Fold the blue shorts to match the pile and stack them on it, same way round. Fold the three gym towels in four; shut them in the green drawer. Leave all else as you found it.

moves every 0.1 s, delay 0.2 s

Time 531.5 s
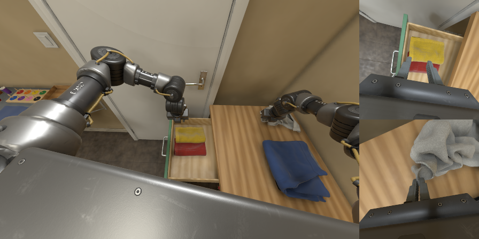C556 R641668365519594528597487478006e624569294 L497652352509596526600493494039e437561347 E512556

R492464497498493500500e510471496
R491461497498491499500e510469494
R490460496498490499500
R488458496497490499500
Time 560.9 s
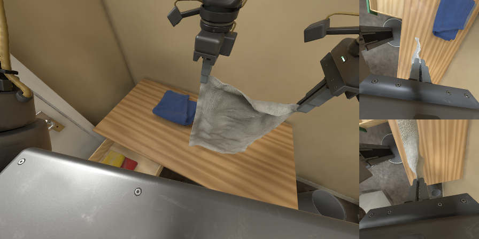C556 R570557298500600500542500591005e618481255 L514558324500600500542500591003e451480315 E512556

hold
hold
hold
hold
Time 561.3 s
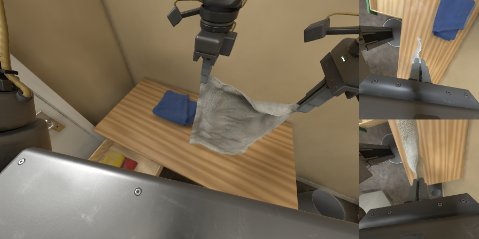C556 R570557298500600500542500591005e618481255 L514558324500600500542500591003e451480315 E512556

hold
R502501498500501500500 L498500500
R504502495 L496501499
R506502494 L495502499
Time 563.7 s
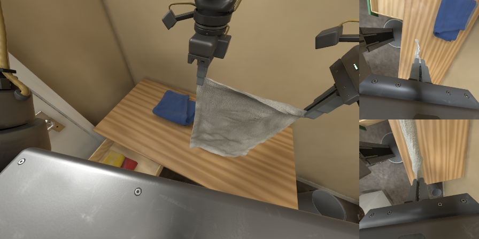C556 R574559295500600500543500590005e622483252 L512559324500600500543500590003e448481317 E512556

hold
hold
hold
hold
hold
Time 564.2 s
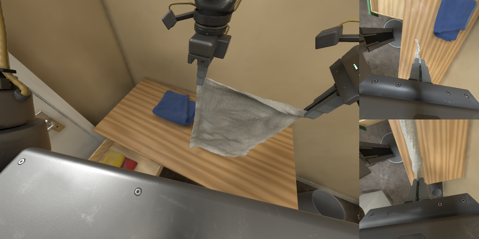C556 R574559295500600500543500590005e622483252 L512559324500600500543500590003e448481317 E512556

hold
hold
R500507498 L499506499
R499514497 L499513497
R499520496 L498520496
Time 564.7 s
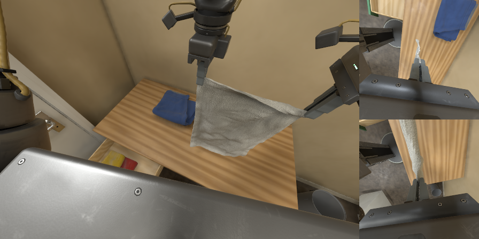C556 R574559295500600500543500590005e622483252 L512559324500600500543500590003e448481317 E512556

R499523495e504507507 L498524496500499500500
R499527495e503509510 L498528496
R499531495e503511514 L499530496
R499532497e503512518 L500531498501500500500
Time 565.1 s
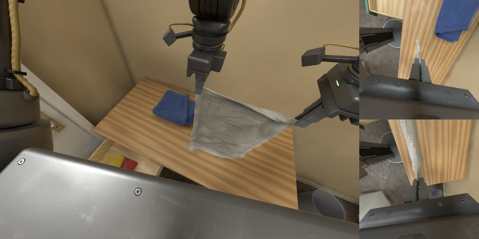C556 R573569293500600500543500590005e624486255 L511569322500600500543500590003e449486322 E512556

R501531501e499508517 L501531501
R503530506501500499500e496505516 L503530506502499499500
R506527511502500498500e497507516 L504527511502499499500
R507522516503500498500e499510517 L506522516503500499500
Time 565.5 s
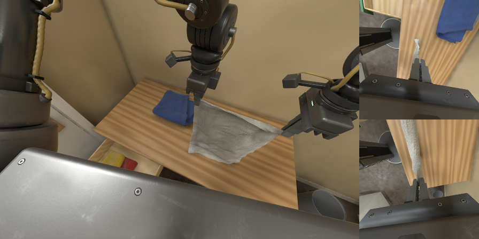C556 R573582293500600501543499590005e624490262 L512581322500600501543499590003e451493327 E512556

R509519520504501498500e501512516 L508518520504500498500
R512516523504501498500e501511514 L511515524504500498500
R513513525504500498500e501510512 L512512526504499498500
R513510527504500498500 L513510528505500498500
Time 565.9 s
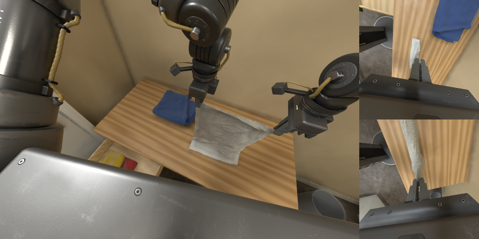C556 R577589300502600505543495590005e624494268 L515589330503600505543494590003e455499330 E512556

R513509528505500497500 L512509528505500498500
R514509529505500497500 L512508529505500498500
R514510530505500497500 L513508530505499497500
R514510530506500497500 L513509531506499497500e510508501
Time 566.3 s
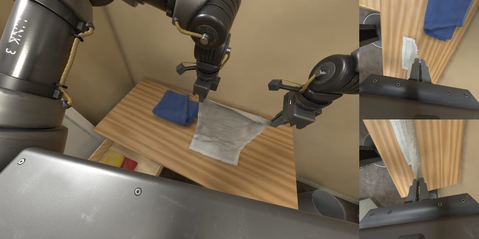C556 R582594312505599511542488590005e624499273 L521594341505599511542488590003e459503331 E512556

R515510530506500497500 L514510531506500498500
R515512529506500497500e504517511 L514511530506500498500
R514514529505500497500e505521513 L513514529506500497500
R514519528505500497500e503521514 L513518529506500497500
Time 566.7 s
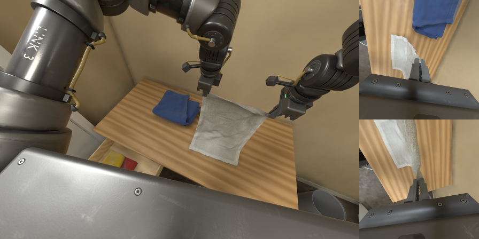C556 R587597322508598517542481589005e625502276 L526597352508598517542481589003e462505332 E512556

R513522528506500497500e501519513 L512521529505500497500
R512524527506500497500e502522513 L511524528505500497500
R512525526505500497500e505530513 L511525526506500498500
R512526524505500497500 L511525524506500498500
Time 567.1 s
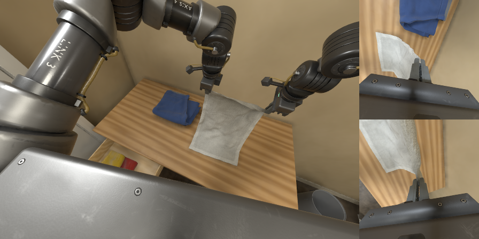C556 R593607335512596524541473587004e626513282 L532606364512596524541473587003e468515334 E512556

R512527521505501497500 L510525522505500498500
R510526520505500498500 L509525521505500498500
R508525519505500498500 L507525520505500498500
R508524517504500497500 L507524518505500498500
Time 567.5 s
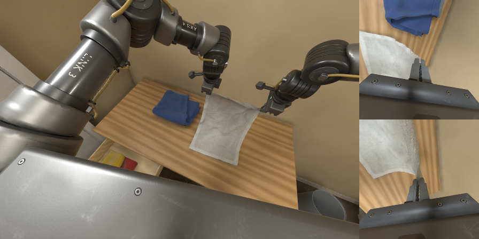C556 R597617344514594530541467585004e627524287 L536617373514594531540466585003e472525336 E512556

R508524515504500497500 L507522516505500498500
R507522514504500498500 L506520515504500498500e503525504
R506519512504500498500e503523503 L505518513503500498500e500526505
R505515510 L504515511503499498500e499524504
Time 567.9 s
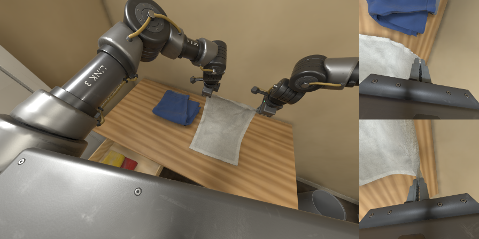C556 R600626350517592534539462584004e627530290 L539625379516592535540461583003e475532336 E512556

R505512507502500499500 L503512508e501519502
R503506505 L501506505e500510501
L500502501501500500500e500503500
R500500499 Le499500500
